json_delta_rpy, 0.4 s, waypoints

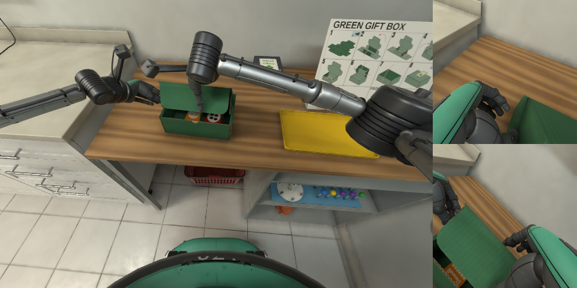R 537 52 154, 16 1 -99, 98 13 16, 82, tips 14 -1 126, 21 93 128, 4 100 126, -13 96 122, -28 97 106. L 595 192 91, 23 -68 -70, -85 -49 20, 31, tips 16 -24 124, 21 -70 125, 4 -70 125, -13 -70 121, -28 -72 109. Base. Head 0 49. Camera 122 0 481, 58 0 -82, 0 -100 0

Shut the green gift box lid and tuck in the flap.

{"right": {"position": {"x": 4.8, "y": -1.4, "z": -10.1}, "rotation": {"roll": 1.4, "pitch": -10.9, "yaw": 3.8}, "grip": 0.84, "thumb": {"thumb_x": 1.0, "thumb_y": 1.2, "thumb_z": 0.0}, "index": {"index_x": 0.4, "index_y": 3.5, "index_z": -1.5}, "middle": {"middle_x": 0.0, "middle_y": 0.4, "middle_z": 0.0}, "ring": {"ring_x": 0.0, "ring_y": -0.2, "ring_z": 0.0}, "little": {"little_x": 0.0, "little_y": 0.5, "little_z": 0.0}}, "left": {"position": {"x": 0.7, "y": -1.2, "z": -3.1}, "rotation": {"roll": 0.2, "pitch": 0.1, "yaw": 0.1}, "grip": 0.32, "thumb": {"thumb_x": -2.0, "thumb_y": 0.0, "thumb_z": 1.0}, "index": {"index_x": 0.0, "index_y": -0.6, "index_z": 0.1}, "middle": {"middle_x": 0.0, "middle_y": -0.7, "middle_z": 0.0}, "ring": {"ring_x": -0.1, "ring_y": 0.1, "ring_z": 0.0}, "little": {"little_x": -0.1, "little_y": -0.4, "little_z": -0.5}}, "base": {"forward": 0.1, "left": -0.1, "turn_left": 0.0}}
